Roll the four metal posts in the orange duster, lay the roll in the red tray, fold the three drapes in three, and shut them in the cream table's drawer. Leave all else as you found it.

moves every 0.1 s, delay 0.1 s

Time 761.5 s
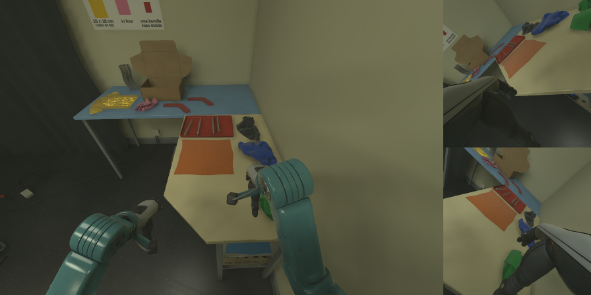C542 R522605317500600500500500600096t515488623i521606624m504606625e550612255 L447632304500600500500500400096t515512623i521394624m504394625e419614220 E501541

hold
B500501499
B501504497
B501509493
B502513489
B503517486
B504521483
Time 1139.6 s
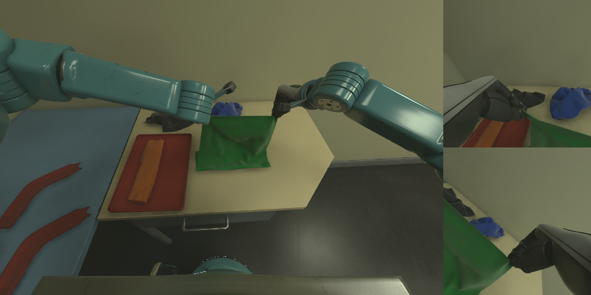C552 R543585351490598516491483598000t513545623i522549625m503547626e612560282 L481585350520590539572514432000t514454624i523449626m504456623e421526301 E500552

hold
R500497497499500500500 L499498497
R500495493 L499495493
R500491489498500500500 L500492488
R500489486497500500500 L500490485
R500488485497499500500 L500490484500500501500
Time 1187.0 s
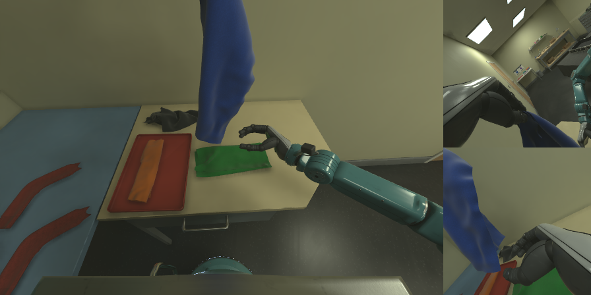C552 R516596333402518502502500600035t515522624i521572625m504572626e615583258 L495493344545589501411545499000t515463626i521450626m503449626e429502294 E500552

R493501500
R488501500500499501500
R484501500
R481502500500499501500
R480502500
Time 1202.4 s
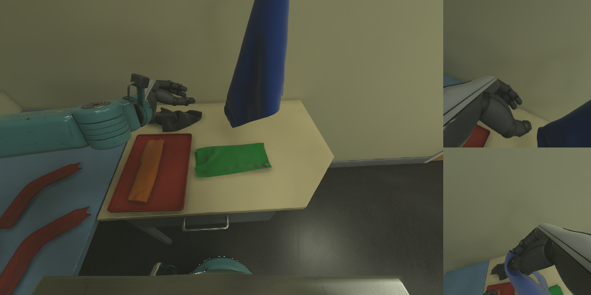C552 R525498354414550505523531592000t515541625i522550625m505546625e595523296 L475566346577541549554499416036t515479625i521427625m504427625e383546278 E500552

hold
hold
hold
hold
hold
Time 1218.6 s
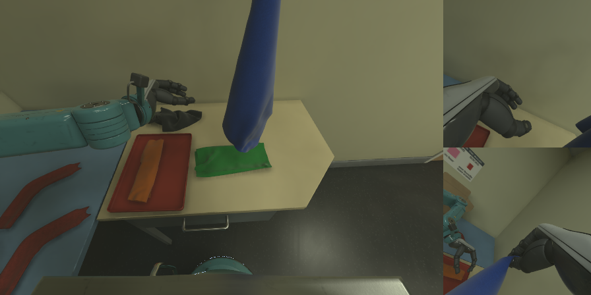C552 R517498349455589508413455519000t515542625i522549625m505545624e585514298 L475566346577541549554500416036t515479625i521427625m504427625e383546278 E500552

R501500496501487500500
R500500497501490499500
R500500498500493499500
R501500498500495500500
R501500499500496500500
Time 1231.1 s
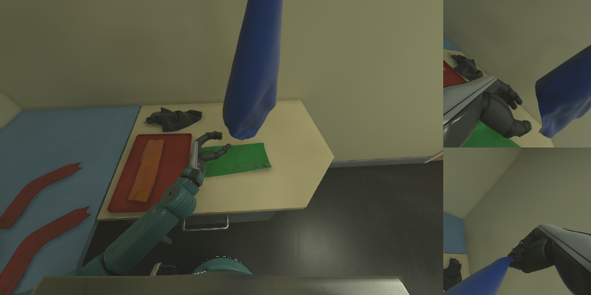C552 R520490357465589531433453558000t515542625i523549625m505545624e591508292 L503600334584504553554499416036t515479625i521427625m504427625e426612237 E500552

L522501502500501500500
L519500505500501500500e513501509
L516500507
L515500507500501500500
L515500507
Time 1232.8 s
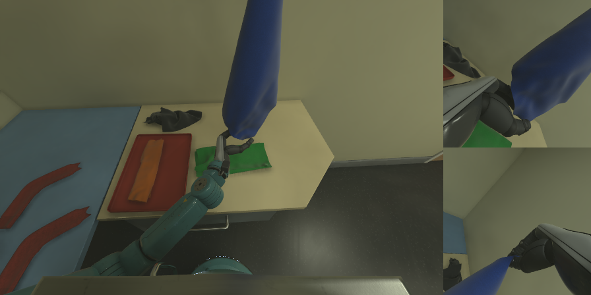C552 R520490357465589531433453558000t515542625i523549625m505545624e591508292 L519600340586503551551500414028t516474625i521431625m504431625e441612245 E500552

L500498500t500495500i500504500m500505500
L500498500t500495500i500504500m500505500
Lt499496500i500504500m500505500
L500499501t499496500i500504500m500505500
Lt500495500i500504500m500505500
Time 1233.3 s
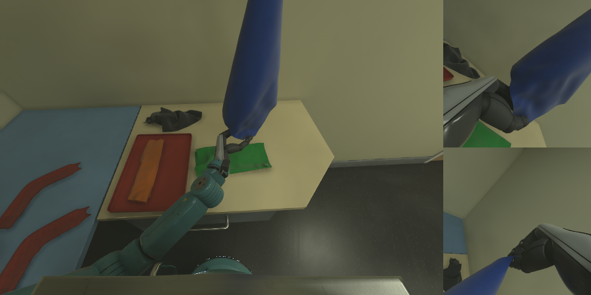C552 R520490357465589531433453558000t515542625i523549625m505545624e591508292 L519599340586503551551500414016t515468625i521436625m504439625e440612245 E500552

Lt500495500i500505500m500505500
Lt500495500i500505500m500505500
Lt500495500i500505500m500505500
Lt500495500i500505500m500505500
Lt500495500i500505500m500505500
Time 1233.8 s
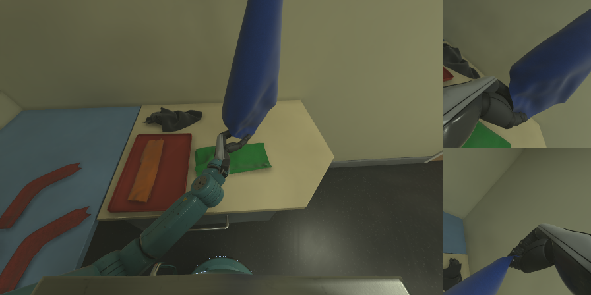C552 R520490357465589531433453558000t515542625i523549625m505545624e591508292 L519599340586503551551500414001t515461625i521443625m504446626e440612245 E500552

Lt500494500i500505500m500505500
Lt500494500i500505500m500506500
Lt500493499i500506499
Lt500497498i500507498
Lt500488496i499508497m500506497
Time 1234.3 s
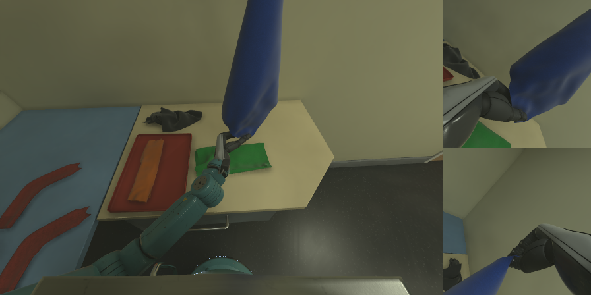C552 R520490357465589531433453558000t515542625i523549625m505545624e591508292 L519599340586503551551500414000t515460626i522447626m504450627e440612245 E500552

Lt501478492i498514494m501509495
Lt502468488i497519492m501511494
Lt503467486i497520491
hold
Lt503468486m500512493
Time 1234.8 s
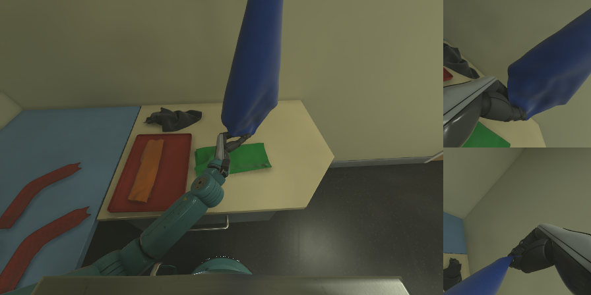C552 R520490357465589531433453558000t515542625i523549625m505545624e591508292 L519599340586503551551500414000t515458626i522450626m505451627e440612245 E500552

hold
L501499499
hold
R500500500 Lm503511494
hold
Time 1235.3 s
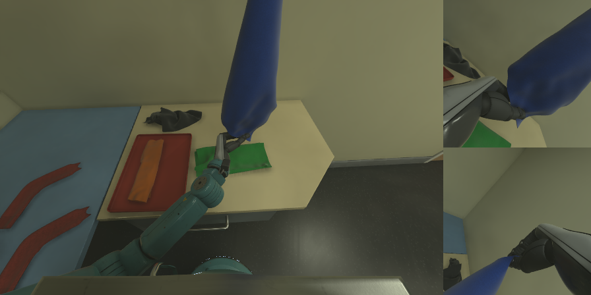C552 R520490357465589531433453558000t515542625i523549625m505545624e591508292 L519599340586503551552500414000t514456625i523449626m503451626e441612245 E500552

hold
hold
hold
hold
hold
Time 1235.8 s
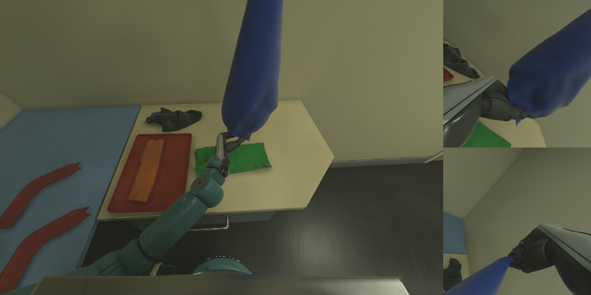C552 R520490357465589531433453558000t515542625i523549625m505545624e591508292 L519599340586503551551500414000t515456625i523449626m505451627e440612245 E500552

hold
hold
hold
hold
hold
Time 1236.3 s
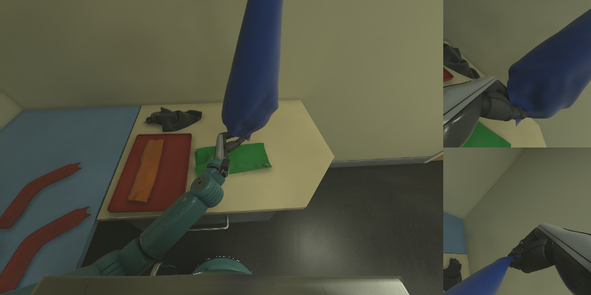C552 R520490357465589531433453558000t515542625i523549625m505545624e591508292 L519599340586503551551500414000t515456625i523449626m505451627e440612245 E500552

hold
hold
hold
hold
hold
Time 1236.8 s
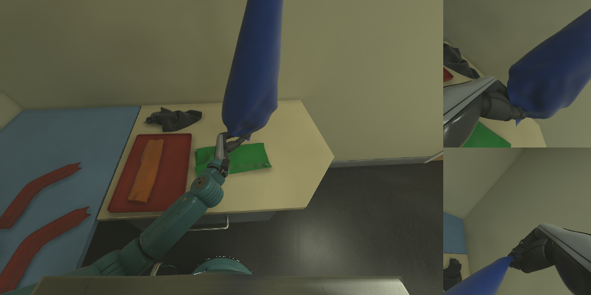C552 R520490357465589531433453558000t515542625i523549625m505545624e591508292 L519599340586503551551500414000t515456625i523449626m505451627e440612245 E500552

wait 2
R503502500500501501500 L498498501500501501500
R506504501 L495496503499502503500
R512507503499502501500 L490493505498503506500
R516510504498503501500 L486490507498503508500e469489527
R521513505497505501500 L482488509498504510500
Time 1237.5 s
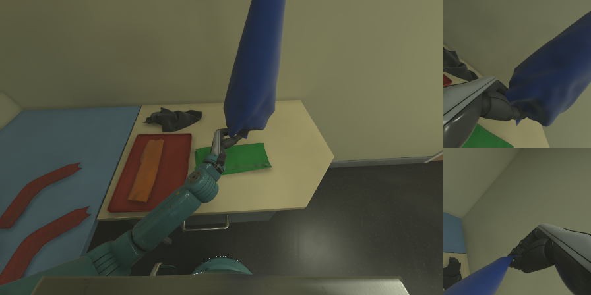C552 R526494358465588531436453561000t515542625i523549625m505545624e595510291 L514596343587512548548502412000t515456625i523449626m505451627e432610253 E500552

R525516505496505501500 L480486511497505512500
R526517506496505502500 L478485511497506513500
R526517506497505502500 L478484511498506513500
R526517506497505502500 L478485511498505513500
R526516505497505502500 L479484511498505513500e470466526
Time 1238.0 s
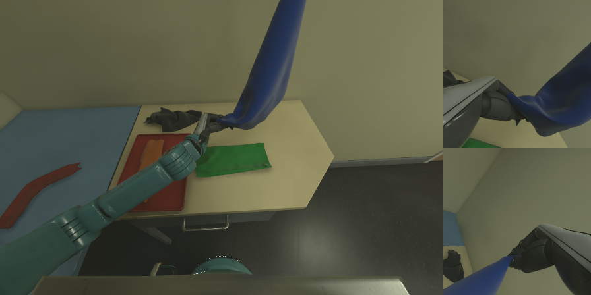C552 R538502361465589529443455569000t515542625i523549625m505545624e604517289 L504589347586532539539507408000t515456625i523449626m505451627e413597269 E500552

R526516505497505502500 L479484511498505513500e471464524
R526517505497505502500 L479484511499505513500e474465520
R526518506497505502500 L480485510499505512500e478467517
R525518506497505502500 L481485511499504512500e482467515
R523519505498505502500 L484486511499503513500
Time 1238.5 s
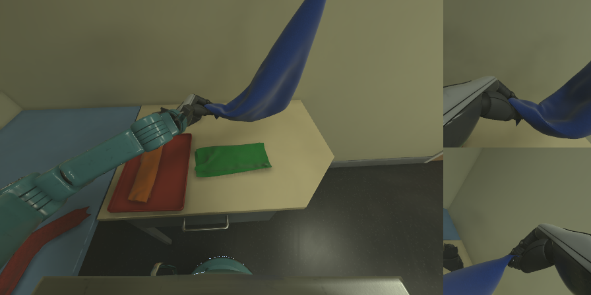C552 R552511364464589527452457576000t515542625i523549625m505545624e611523284 L493582353579552531529513405000t515456625i523449626m505451627e400578279 E500552

R520522503498504502500 L487486510500503513500
R519525503498504502500 L491488510500503513500
R517526503498504502500e513512488 L494488510500502514500
R516527503499503502500e513511487 L496489510500502514500
R516527503499503503500 L496489509501502513500
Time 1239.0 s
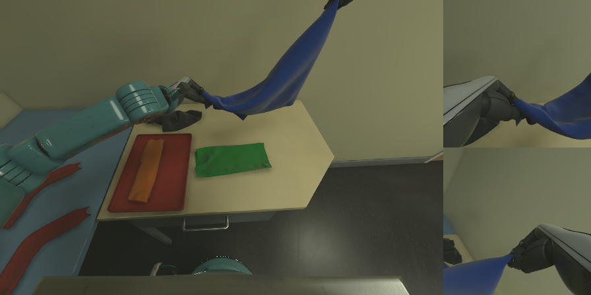C552 R561524366462588527459457581000t515542625i523550625m505545624e618530279 L487576358565570528521518404000t515456625i523449626m505451627e399566286 E500552

R516527503499503503500 L496489509501502513500
R515526503499503502500 L496489510501501513500
R515527502499503502500 L496489509501501513500
R516527502499503502500 L496489509502501513500
R516527503499503502500 L497489509502501513500
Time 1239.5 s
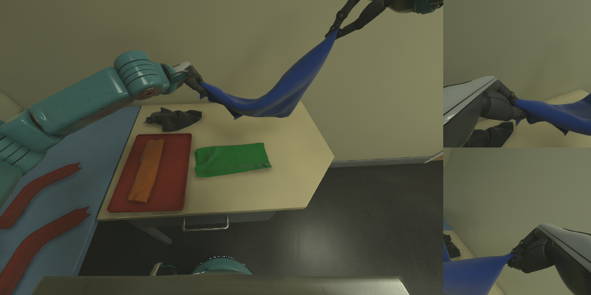C552 R570538367460587528465457583000t515542625i523550625m505545624e623537273 L484571363548583528513525404000t515456625i523449626m505451627e402556291 E500552

R516527503499503502500 L497490510502501513500
R516528503499503503500 L497490509502501513500
R516528502499503503500 L496490509503500512500
R515527502499503502500 L496490509503500512500e508483507
R515526503499503502500 L496490509503500512500
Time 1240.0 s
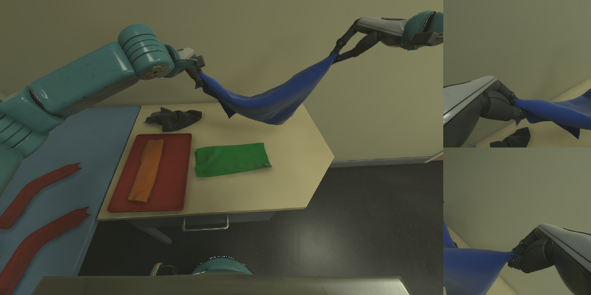C552 R579554369457586529472457586000t515542625i523550625m505544624e626543269 L481565368526591531505531405000t515456625i523449626m505451627e406548296 E500552

R514524503499503502500 L497491508502500511500
R512520502499503502500 L498492507502500509500
R509514501 L498495505502500507500
R505509501 L499497503501500504500
R502504501 L499498501501500502500
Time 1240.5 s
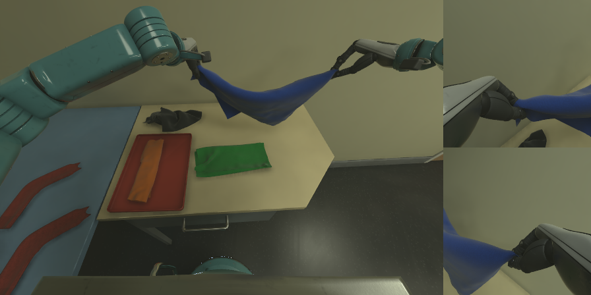C552 R583562370456585529475458587000t515542625i523550625m505545624e627546267 L480563371514593534501534406000t515456625i523449626m505451627e410544298 E500552

hold
hold
L500500500
hold
hold
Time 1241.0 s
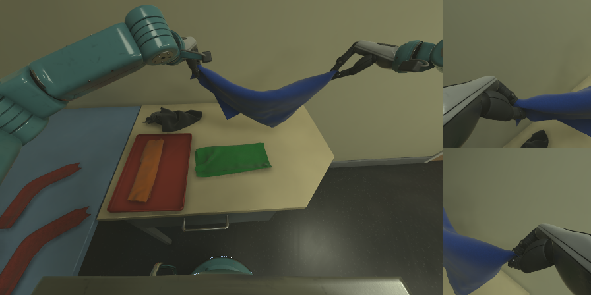C552 R583563370456585529475458587000t515542625i523550625m505545624e627546267 L480562371514593534501534406000t515456625i523449626m505451627e410543298 E500552

hold
hold
hold
hold
hold
Le503509500
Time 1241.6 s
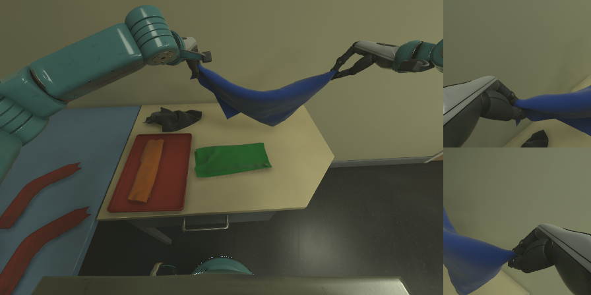C552 R583563370456585529475458587000t515542625i523550625m505545624e627546267 L480562371514593534501534406000t515456625i523449626m505451627e410543298 E500552

Le507522500
Le511529500
Le514530500
Le516529499
L501500500e519528498
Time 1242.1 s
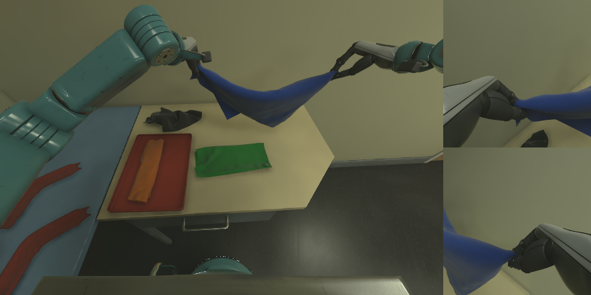C552 R583563370456585529475458587000t515542625i523550625m505545624e627546267 L480562371514593534501534406000t515456625i523449626m505451627e416557298 E500552

Le521527498
Le522526497
R500503500500501500500 L499504500e516520496
R500505500 L499507500500501500500e505512496
R499511501500502499500 L499513501501502500500
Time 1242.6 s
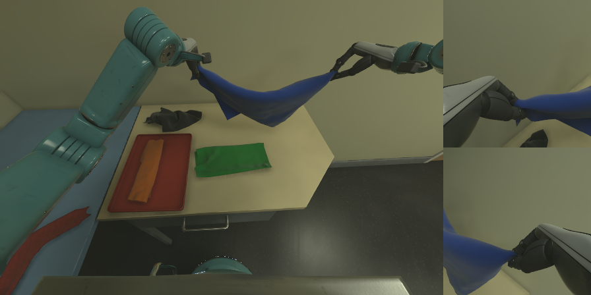C552 R583564370457585530476458587000t515542625i523550625m505545624e627546267 L480564371514593534500534406000t515456625i523449626m505451627e424569296 E500552

R498517503501504498500 L498521502501503501500
R497521504501505497500e501500498 L498526502501504500500
R497523504501505497500 L497527502501505500500
R497523504501505497500 L497528502501505500500
R497525504500506496500 L497529502501505500500
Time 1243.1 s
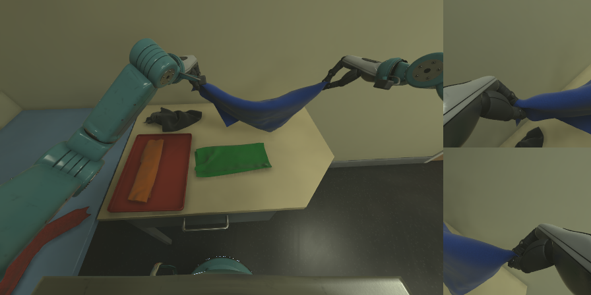C552 R582575372463587534481457588000t515542625i523550625m505544624e627548266 L479577372516593534493536407000t515456625i523449626m505451627e420576291 E500552

R497524505500506496500 L497529503501505500500
R496524505501505497500 L497528503501505500500
R497523505501505497500 L498526503501505499500
R497522505500504497500 L497523504501505499500
R497520507500504497500 L497518506501505500500
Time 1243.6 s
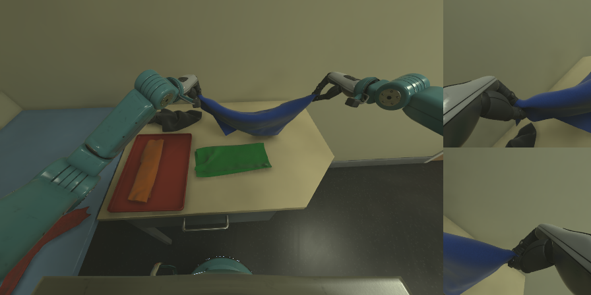C552 R581587375472588538486458590000t515542625i523550625m505544624e625551268 L477591374520592534485537408000t515456625i523449626m505450627e416582286 E500552

R498518509501504497500 L497514508501505499500
R497517510501504497500 L498510510501505499500
R497517509500504497500 L497509510501505499500
R497517509500503497500 L497509510501506499500
R497517510500503497500 L496509510501506499500
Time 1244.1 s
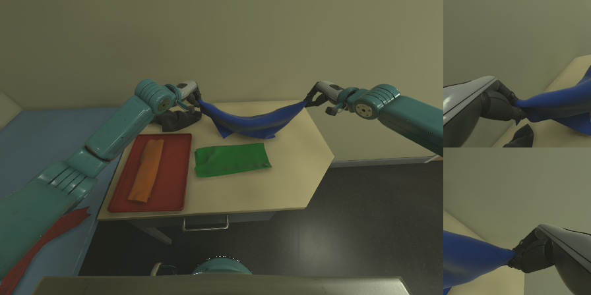C552 R580597380479589540490458590000t515542625i523550626m505544624e621557273 L476597379525591533477539411000t515456625i523449626m505450627e415582285 E500552

R497517510500503497500 L497509510501505499500
R497517510500503497500 L497509509501505499500
R497517509501504497500 L498509509500505499500
R497517509501504497500 L498509510500505499500
R497517510500503497500 L499508511501505499500
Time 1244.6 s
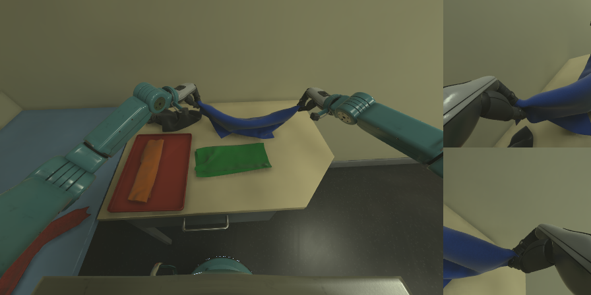C552 R578606385486590541494457590000t515542625i523550626m505544624e615564277 L475602384529590531469540414000t515456625i523449626m505450627e415579287 E500552

R498517510500503497500 L498508511501504499500
R497517510500504497500 L498508510501504500500
R497517509500504497500 L498509510501504500500
R497517509500503497500 L499509511500504500500
R497516510501503497500e485507509 L499508511500504500500
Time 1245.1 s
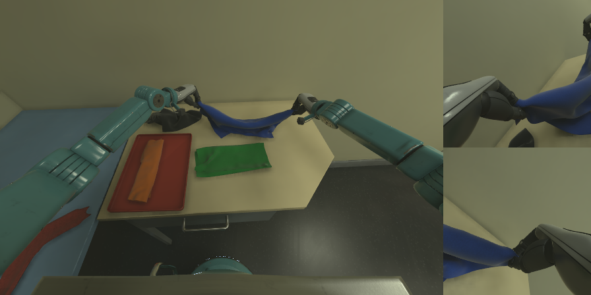C552 R577616391494591542497458591000t515542625i523551626m505544624e607570281 L474607390533590530462541417000t515456625i523450626m505450627e418576291 E500552

R497516510501503497500e485507509 L498508510501504500500
R497515509500503497500e484508508 L498507509501503500500e509493507
R498512507500503498500 L499506508501502500500e508494506
R499508505 L500503505501502500500
R499505502 L500503502
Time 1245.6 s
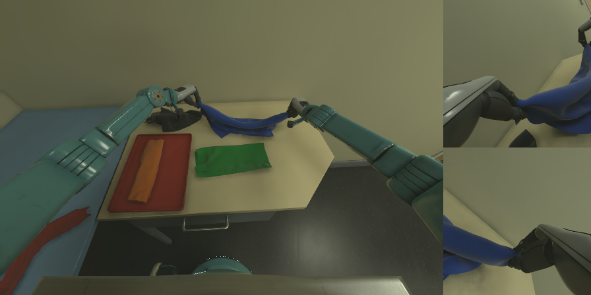C552 R576622394499591542499458591000t515542625i523550626m505545624e600574285 L473610394534589529459542419000t515456625i523450626m505450627e423573294 E500552

hold
hold
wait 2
R500503500
R500507500
R500513500
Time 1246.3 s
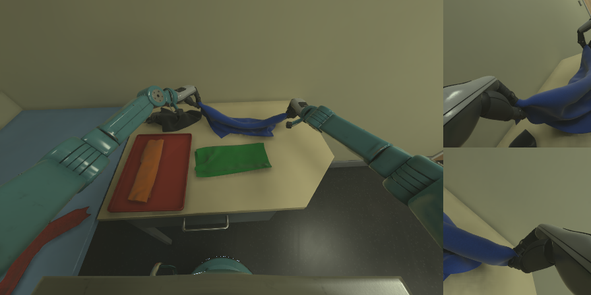C552 R576624395499591542499458591000t515542625i523550626m505545624e599574285 L473610394534589529459542419000t515456625i523450626m505450627e423573294 E500552

R501516500
R501514500
R500509500
R500505500
hold
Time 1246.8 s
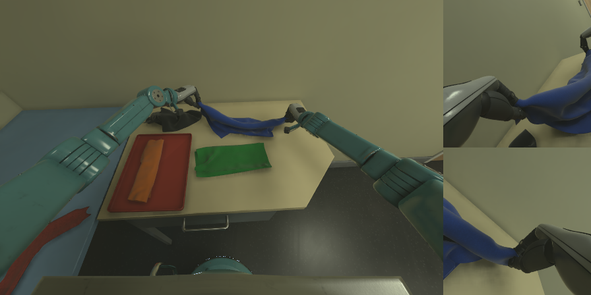C552 R576630395499591542499457591000t515542625i523550626m505545624e596577285 L473610394534589529459542419000t515456625i523450626m505450627e423573294 E500552

hold
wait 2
Rt503524489i497484492m500496497
Rt502509495i498495497m499506500
Rt501493499i499511500m499514501
Rt501486500i501514500m499518501
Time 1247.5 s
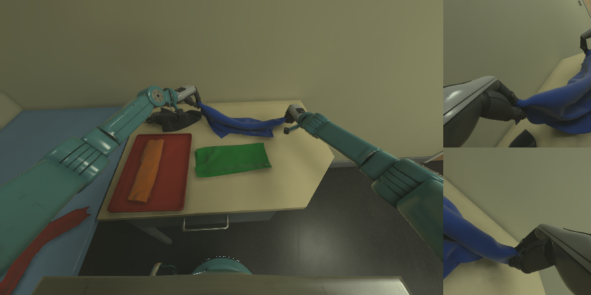C552 R576630395499590543499457590000t515542623i521554626m504550624e596577285 L473610394534589529459542419000t515456625i523450626m505450627e423573294 E500552

Rt500484501i500513499m501517501
Rt500489501i500507500m501510501
Rt500496501i500501500m501503501
Ri500499500
Rt500501500
hold
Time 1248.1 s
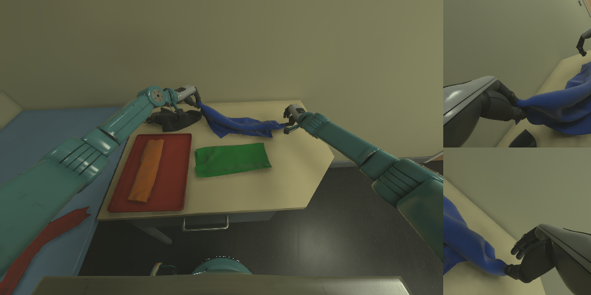C552 R576630395499590543499457590021t515529624i521565625m504565626e596577285 L473610394534589529459542419000t515456625i523450626m505450627e423573294 E500552

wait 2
R501497499499500500500
R501493498
R501486495498499499500
R501481492496498499500
R501477491495498500500
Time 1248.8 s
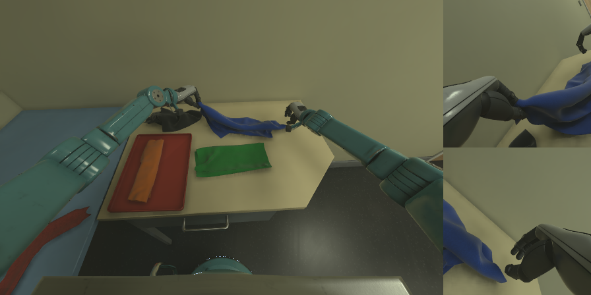C552 R576623392499592539498461592021t515529624i521565625m504565626e600574284 L473610394534589529459542419000t515456625i523450626m505450627e423573294 E500552

R499476490495498500500
R493479489495498500500
R485484490495498500500
R476489491495497501500e501491504
R470494491495497501500e497494506
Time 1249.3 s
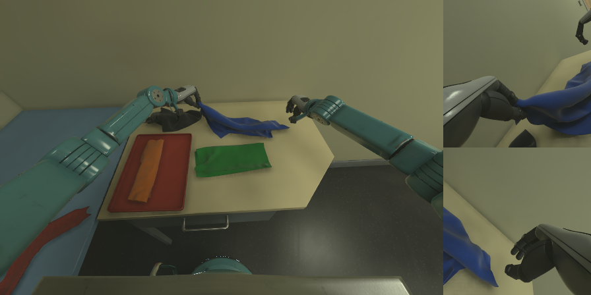C552 R570615387498595531494469595021t515529624i521565625m504565626e606567284 L473610394534589529459542419000t515456625i523450626m505450627e423573294 E500552

R467496491495497501500
R464498491495497501500
R464497492495498502500
R464498492495498502500
R464498492495497501500
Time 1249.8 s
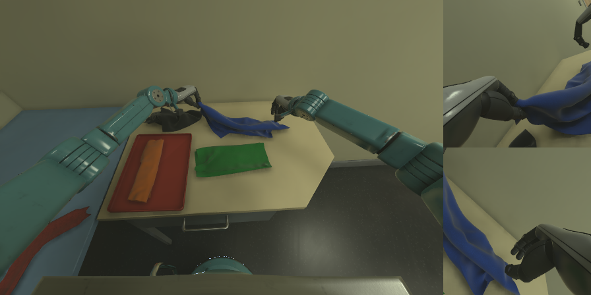C552 R552614382494597523491477597021t515529624i521565625m504565626e600567288 L473610394534589529459542419000t515456625i523450626m505450627e423573294 E500552

R464498491496497501500
R464498491496497501500e485498510
R465499492495497501500
R466501494495498501500
R467504496496498501500
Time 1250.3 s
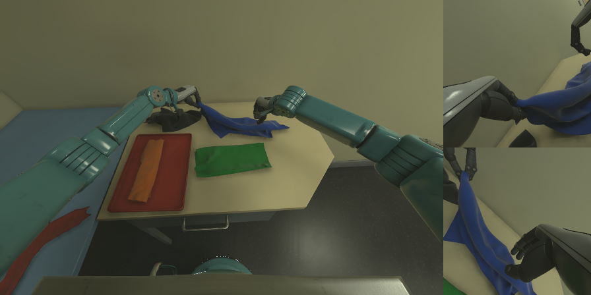C552 R533613377492599514486485598021t515529624i521565625m504565626e591567293 L473610394534589529459542419000t515456625i523450626m505450627e423573294 E500552

R469506499496498501500
R471509501497498501500
R472511502497499502500
R472512503497499502500
R473512503497498501500
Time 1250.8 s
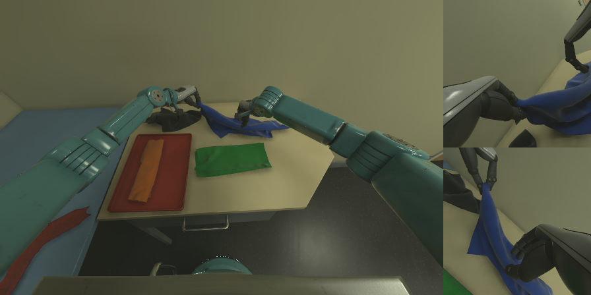C552 R517618377489599507483491598021t515529624i521565625m504565626e578569297 L473610394534589529459542419000t515456625i523450626m505450627e423573294 E500552

R473512503498498501500
R473512503498499501500
R473512503498499501500
R475510503498499501500
R479509503498499501500
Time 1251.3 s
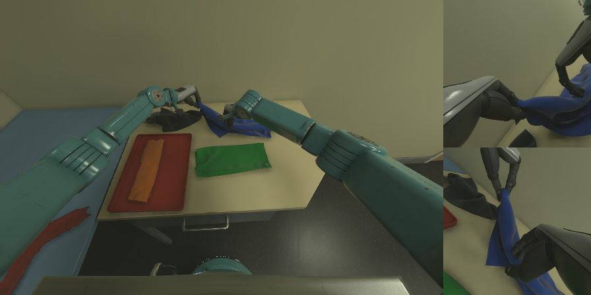C552 R503625378487599502481495598021t515529624i521565625m504565626e563570299 L473610394534589529459542419000t515456625i523450626m505450627e423573294 E500552

R485506502498499501500
R491504501
R496501501
hold
hold
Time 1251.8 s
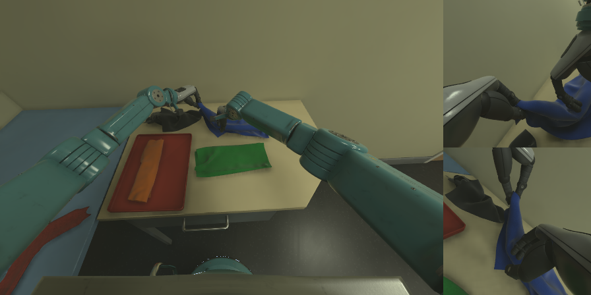C552 R498626379486599500480497598021t515529624i521565625m504565626e556569299 L473610394534589529459542419000t515456625i523450626m505450627e423573294 E500552

R500500500
hold
R500499500e504499503 L500499500
Re507502504 L500498500e494505502
Re509508505 Le491509502
Re510512506 Le490512503
Re511513507 Le489515504
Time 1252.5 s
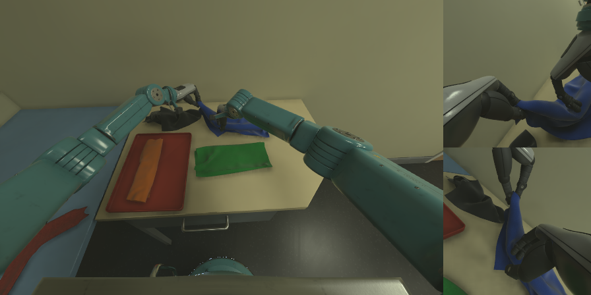C552 R498622377486599500480497598021t515529624i521565625m504565626e560568300 L473606393534589529458542419000t515456625i523450626m505450627e420572293 E500552

Re510513507 Le490515504
R500500500e508512507 L500500500e491513504
Re507510506 L499500500e493510504
R500501500 L500501500e496508502
R500501500
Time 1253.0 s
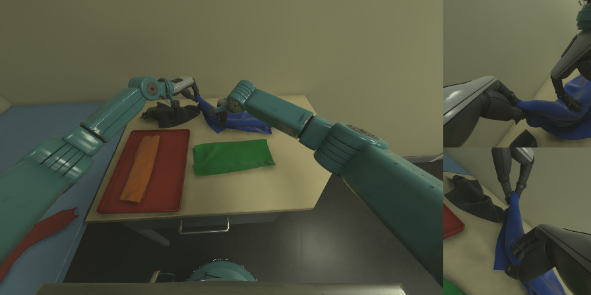C552 R498614374486599500480497598021t515529624i521565625m504565626e564566300 L473598390534589529458542419000t514456625i523450626m505450627e416571292 E500552

hold
hold
R500501500
hold
hold
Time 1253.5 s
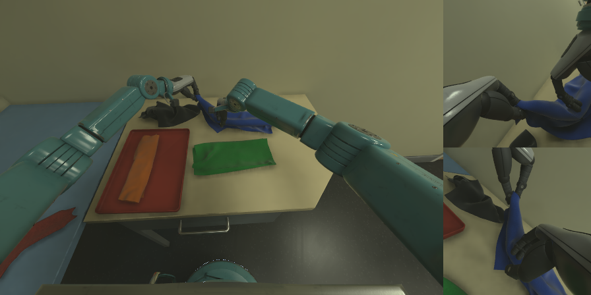C552 R498614374486599500480497598021t515529624i521565625m504565626e564565300 L473598389534589529459542419000t514456625i523450626m505450627e416571292 E500552

R497502500500498500500
R494504501500496499500
R490507502500494498500
R488509502500493497500
R489511502500494496500
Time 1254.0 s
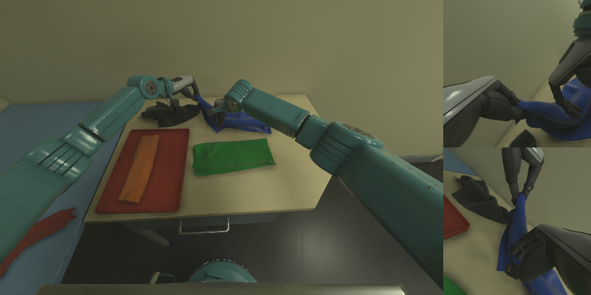C552 R495617374489599499472498596021t515529624i521565625m504565626e559565300 L473598389534589529459542419000t514456625i523450626m505450627e416571292 E500552

R492511502500495497500
R495512501500496498500
R498513501500498497500
R499511501
R499507501500500499500
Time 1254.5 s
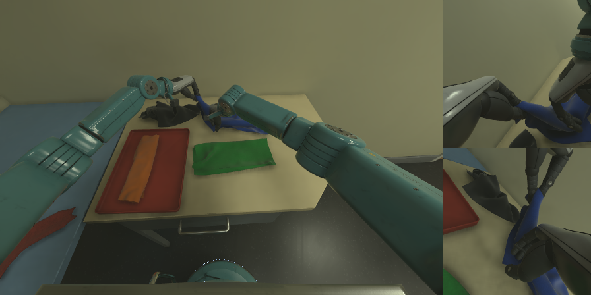C552 R492623375494600498467500594021t515529624i521565625m504565626e552566299 L473598389534589529459542419000t514456625i523450626m505450627e416571292 E500552

R500504500
hold
hold
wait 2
R500501500m499500499
R500502500
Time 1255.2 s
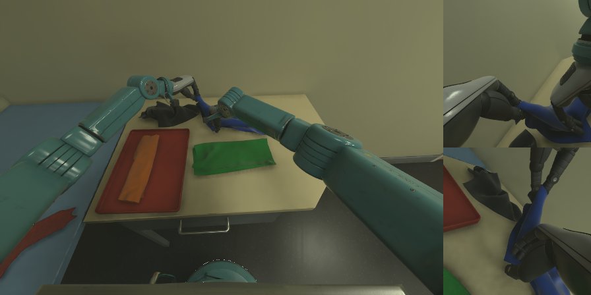C552 R492624375494600498467500594021t515529624i521565625m504565625e551566299 L473598389534589529459542419000t514456625i523450626m505450627e416571292 E500552

R500503500
R500503500
R500503500
Rm500500501
L500500500
hold
